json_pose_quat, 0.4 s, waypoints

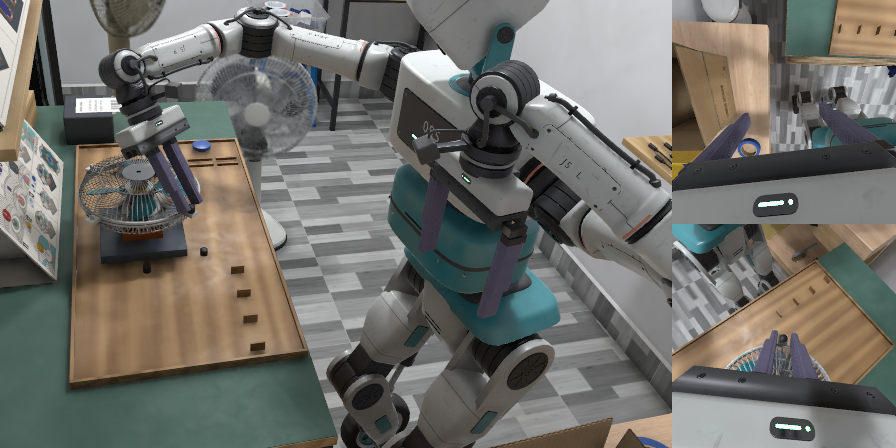R 495 -220 142, -30 44 -84, 83 56 -1, 24. L 281 279 307, 0 0 -100, 0 -100 0, 128. Base. Camera 788 803 865, -42 -70 -58, -89 45 10
{"right": {"position": [0.495, -0.220, 0.142], "rotation": [0.249, -0.451, -0.847, -0.129], "gripper": 0.024}, "left": {"position": [0.281, 0.279, 0.307], "rotation": [0.000, -1.000, 0.000, 0.000], "gripper": 0.128}, "base": [0.000, 0.000, 0.000]}

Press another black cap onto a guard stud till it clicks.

{"right": {"position": [0.518, -0.247, 0.194], "rotation": [0.213, -0.389, -0.891, -0.095]}}
